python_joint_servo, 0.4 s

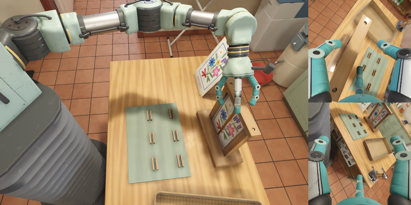R joints 17 65 19 134 -89 95 -140, 329 -236 373, 24 80 -55, 96 -27 3, 142, tips 0 -82 147, 71 41 147, -71 41 147. L joints 85 55 -73 54 -91 88 -111, 650 413 287, 41 -53 -74, 3 -81 59, 90, tips 0 53 147, 47 -26 147, -45 -26 147. Torso joints 446. Base. Camera 565 -2 802, -25 48 -84, 88 48 1
right.servo_j([0.299, 1.142, 0.329, 2.345, -1.545, 1.663, -2.441])
right.gripper.move(0.142)
right.move_thumb(0.000, -0.082, 0.147)
right.move_index(0.071, 0.041, 0.147)
right.move_middle(-0.071, 0.041, 0.147)
left.servo_j([1.482, 0.954, -1.275, 0.938, -1.592, 1.534, -1.936])
left.gripper.move(0.090)
left.move_thumb(0.000, 0.053, 0.147)
left.move_index(0.047, -0.026, 0.147)
left.move_middle(-0.045, -0.026, 0.147)
torso.move(0.446)
base.move(0.000, 0.000, 0.000)

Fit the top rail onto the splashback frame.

right.servo_j([0.298, 1.142, 0.331, 2.346, -1.545, 1.663, -2.440])
left.servo_j([1.576, 1.002, -1.284, 1.056, -1.631, 1.598, -1.839])
left.move_index(0.046, -0.027, 0.147)
left.move_middle(-0.046, -0.026, 0.147)
base.move(0.000, 0.000, -0.001)
